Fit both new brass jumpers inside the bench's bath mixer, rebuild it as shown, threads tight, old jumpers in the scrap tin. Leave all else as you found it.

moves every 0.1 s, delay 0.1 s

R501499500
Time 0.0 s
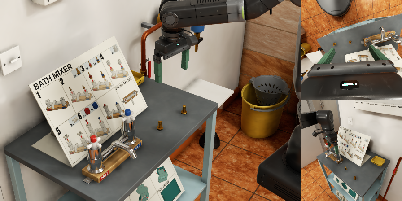C534 R516695577500600500428500430110e600609549

B505502500
B517507500
B531512500
R497502502 B539516500
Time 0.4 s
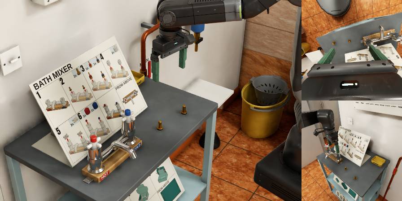C534 R512694578500600500428500430110e597609550

B538516500
B529512500
B513505500
hold
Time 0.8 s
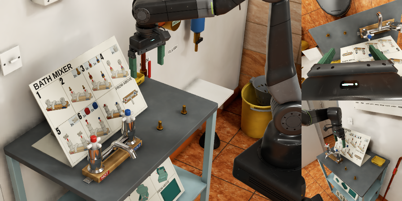C534 R496695585501600500428500430110e582609557

hold
hold
hold
hold
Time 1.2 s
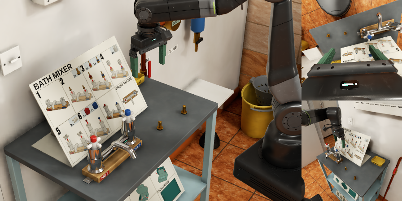C534 R498695585500600500428500430110e582609557

hold
hold
R497502496500499500500
R492505491500497500460
R484511484500495500460
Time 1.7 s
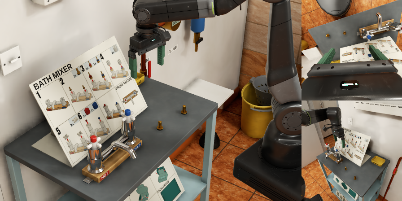C534 R496695584500600500429500430110e581609557

R477517478500493500460
R473523474500492500500
R473529474500491501460
R479533479500493501460
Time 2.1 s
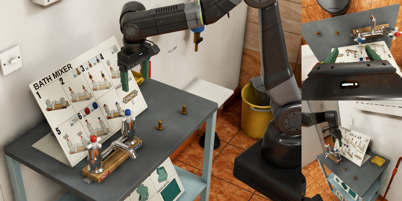C534 R486704574501600500437501422076e572612555

R486533486499496501466
R494526494499498501500
R499516498
R502507500
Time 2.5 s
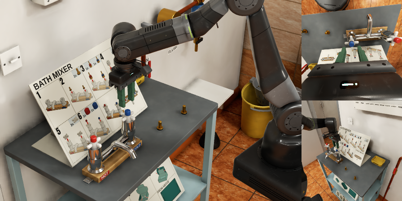C534 R480717569500600500442500419036e562616553

R502502500500500500500
hold
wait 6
R502498500
hold
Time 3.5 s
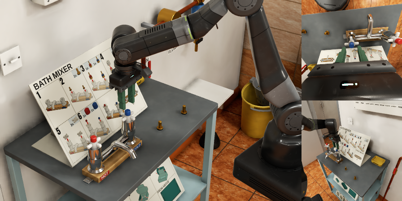C534 R480718569500600500442500419036e561617553

hold
hold
R502508500
R503516500
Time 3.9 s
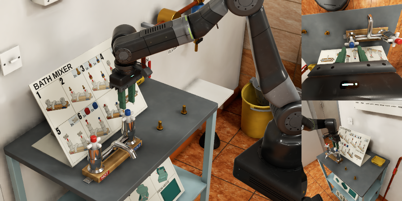C534 R480718569500600500442500419036e561617553

R503517500
R502514500
R501508500
hold
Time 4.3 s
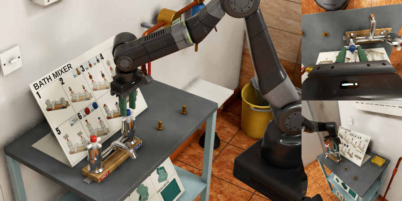C534 R481725568500600500442500419036e558618553

hold
R502499501500500500464
hold
R501499500
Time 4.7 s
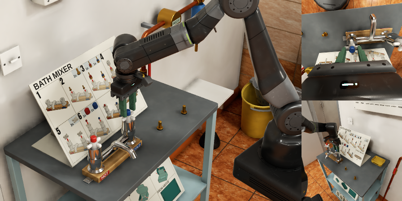C534 R481726569500600500442500419036e558618553

hold
hold
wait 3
R502496501
R502491501
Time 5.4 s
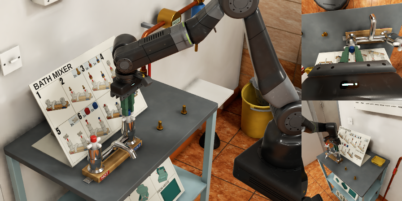C534 R481726568500600500442500419018e558618553

R503483503
R506481506
R513488517
R521501528
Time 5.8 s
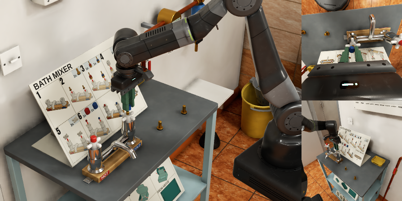C534 R482720570500600500442500419018e561617554

R524518534
R524532533
R520542528
R516547522
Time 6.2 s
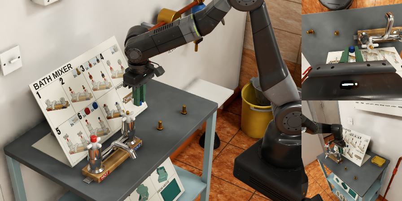C534 R491727583501600499442500419018e563616559

R512551515
R508551509
R504542504
R502530501
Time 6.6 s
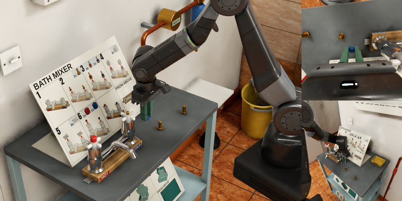C534 R496749590501600500442500419018e552622564

R502519500
R502511500
hold
R501500500
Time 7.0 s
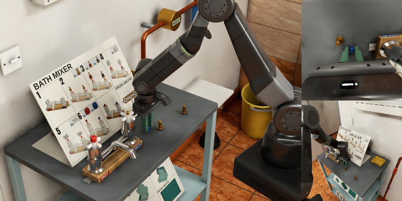C534 R497759590501600500442500419018e546627565

hold
hold
R501500500500500500518
hold
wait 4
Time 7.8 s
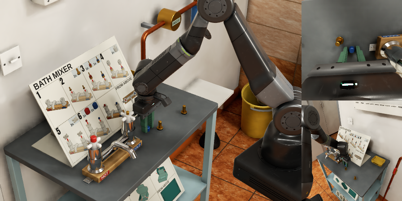C534 R497760590501600500442500419036e546627565

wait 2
R501492500
R501483499
R501470499
R500460498
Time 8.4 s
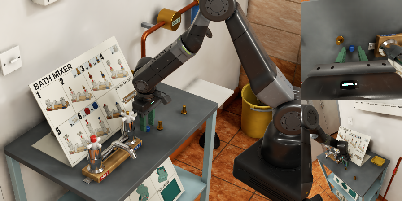C534 R497756590501600500442500419036e548625565

R497453494
R494450490
R490451485
R487454480
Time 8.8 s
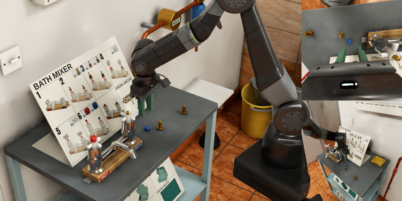C534 R495737588500600500442500419036e560618561

R483458474
R480462470
R477469466
R475474463
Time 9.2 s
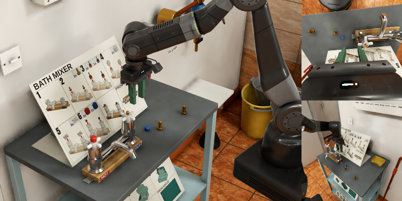C534 R487718577501600500442501419036e565615556

R473480461
R472485459
R472490458
R472495458
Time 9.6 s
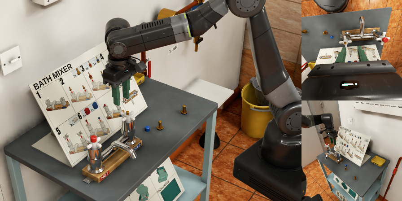C534 R475709560501600500442501419036e560617550

R471501458
R472506459
R477512465
R483517474
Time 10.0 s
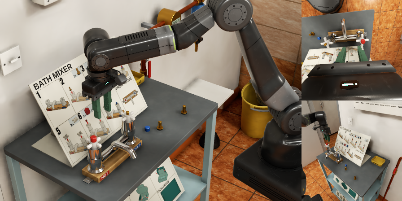C534 R462709541501600500442501419036e550624542

R491517486
R497513496
R501507500
hold
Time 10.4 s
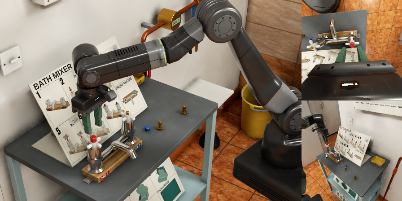C534 R456716534501600500442501419036e544629538

hold
hold
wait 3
R501504500
R500510500
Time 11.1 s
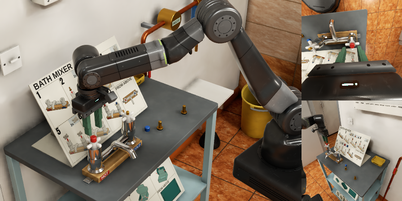C534 R456717534501600500442500419036e544629538

R500514500
R500516500
R501514500
R501510500
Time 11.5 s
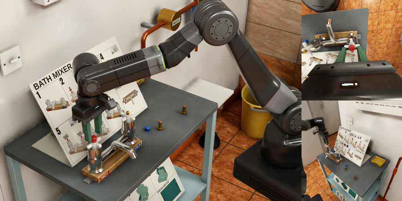C534 R456724534501600500442501419036e542630538

hold
hold
R501499501500500501464
hold
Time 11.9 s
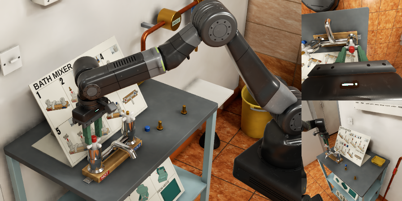C534 R456726534501600500442500419036e541631537

R501499500500500500500
R501499500
hold
hold
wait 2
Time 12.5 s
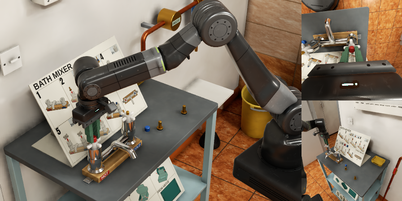C534 R456726534500600500442500419018e541631537

R502496500
R502491500
R504483502
R507481505
R518487513
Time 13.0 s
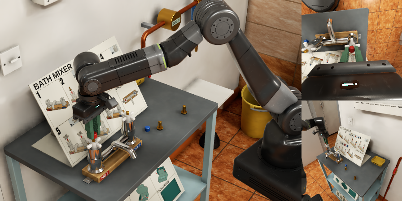C534 R457721535500600500442500419018e543630538

R530495521
R539502528
R544508532
R545513532
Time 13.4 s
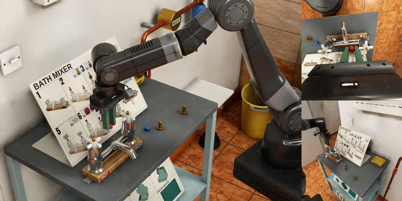C534 R470720544500600500442500419018e552622542

R545515532
R544518532
R543520531
R542522530
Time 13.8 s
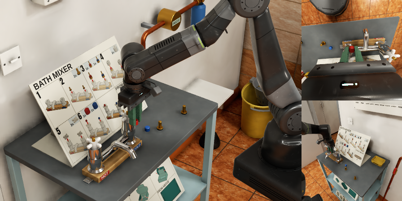C534 R489728558500600500442500419018e563616549

R542524530
R540526529
R538530528
R534535525
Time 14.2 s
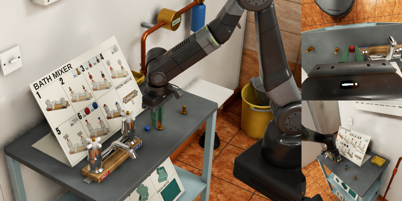C534 R507739571500600500442500419018e568613553

R529538521
R518535513
R508528505
R503519501
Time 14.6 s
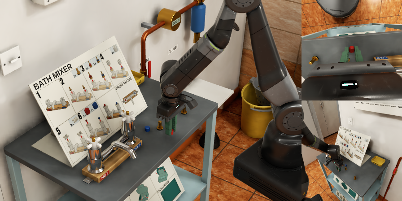C534 R517755578500600500442500419018e561617558

R501511500
R501504500
hold
hold
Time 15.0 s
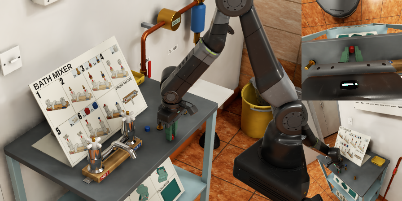C534 R517759578500600500442500419018e556619559

R501500500500500500518
hold
hold
hold
hold
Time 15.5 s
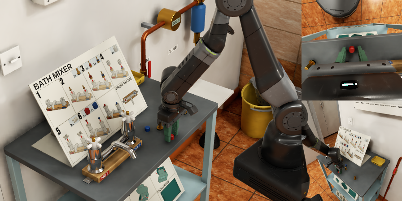C534 R517760578500600500442500419036e556619558

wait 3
R501492500
R500482500
R496469497
R490459492500500500539
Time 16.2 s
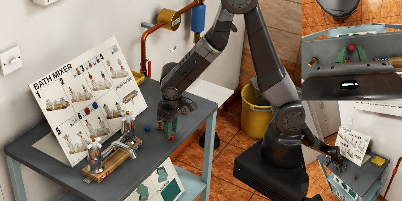C534 R517754578500600500442500419036e559618558

R481456485
R473459479
R467464475
R463469473
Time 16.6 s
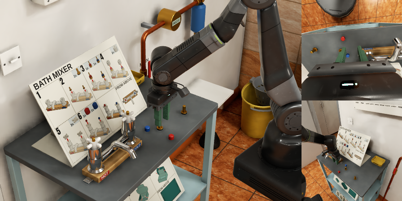C534 R507736571500600500442500419036e570612554

R461473471
R460476470
R459479470
R458481469
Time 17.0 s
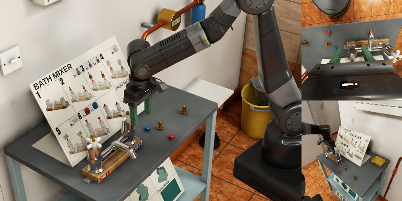C534 R489724558501600500442501419072e567614550

R457484469
R457487468
R457492468
R458497469
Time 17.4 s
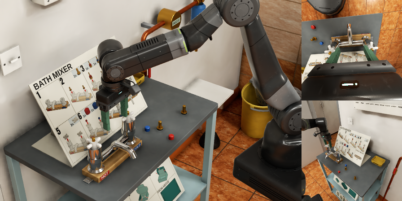C534 R470718544501600500442501419075e556620544

R466506475
R476514482
R489522491
R497526497
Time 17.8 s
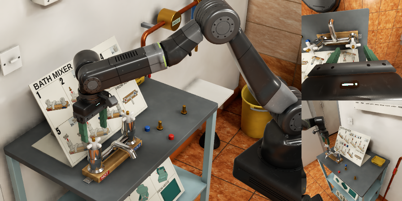C534 R456722534501600500442501419075e543629538

R501522500
R502515501
hold
R501501500
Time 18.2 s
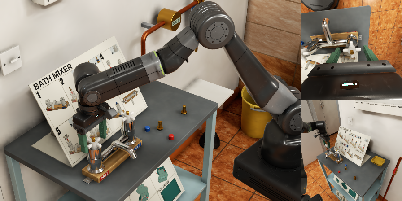C534 R456731534501600500442501419075e540632537

hold
R501499500500500500460
R501499500500500500460
R501499500500500501460
R501499500500500501460
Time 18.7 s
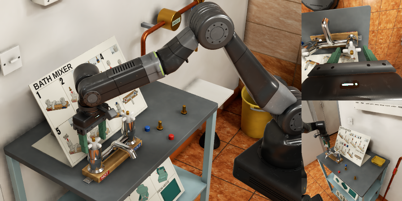C534 R456731534501600500442500419060e539633537

R502499500500500500490
R502499500500500500490
R501499500500500500490
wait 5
R501492501
R501483501
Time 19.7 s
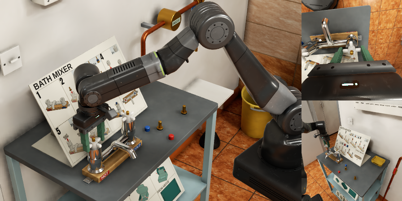C534 R456731534500600500442500419057e539633537

R502476500
R503472501
R510470508
R520472518
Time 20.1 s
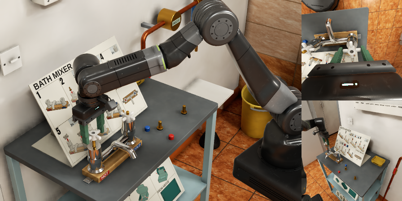C534 R456722534500600500442500419057e543630538

R531480528
R538490535
R541499537
R542505537
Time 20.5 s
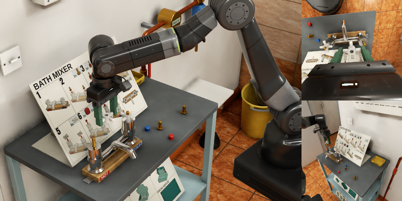C534 R468714545500600500442500419057e554621544

R541509537
R540511537
R540514536
R540517536
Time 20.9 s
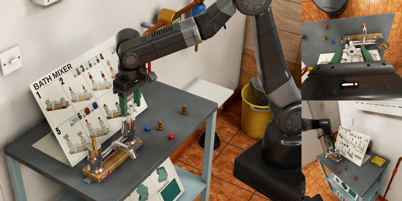C534 R486717561500600500442500419057e566614551

R539520535
R538522535
R537524534
R536527532
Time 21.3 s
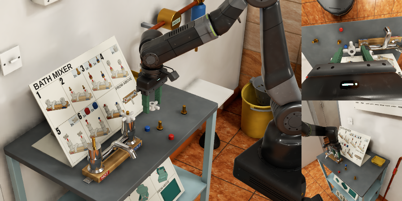C534 R503726577500600500442500419057e573611556

R534531530
R532535529
R527540525
R521542519
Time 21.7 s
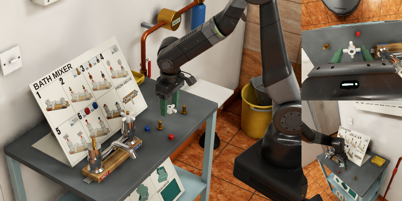C534 R518740590500600500442500419057e572612562

R512537511
R505529504
R502519500
R501510499
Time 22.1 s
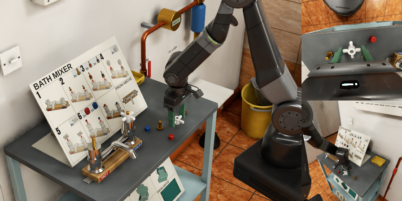C534 R523757596500600500442500419057e560618568

R501504500
hold
hold
hold
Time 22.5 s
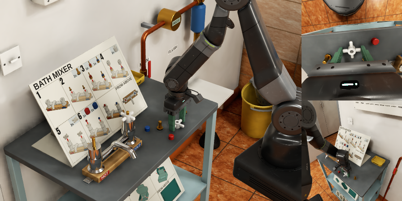C534 R523760596500600500442500419057e558619569

R501499500500500500518
hold
hold
hold
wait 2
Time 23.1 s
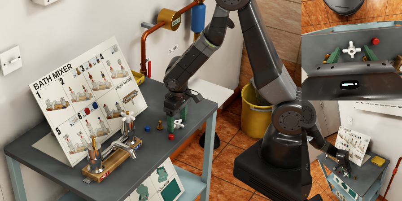C534 R523760596500600500442500419075e558619569

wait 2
R501493499
R501485499
R499473498
R495463496
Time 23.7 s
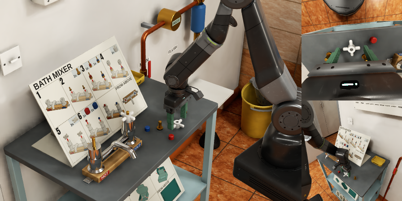C534 R523755596500600500442500419075e561618568

R487458491
R479458486
R473462482
R470466480
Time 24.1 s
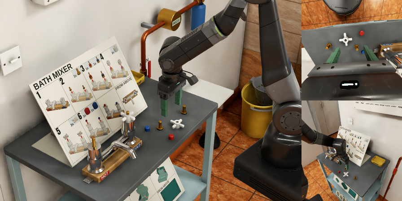C534 R516737591500600500442500419075e572612562

R467469478
R465471477
R463475476
R462479475
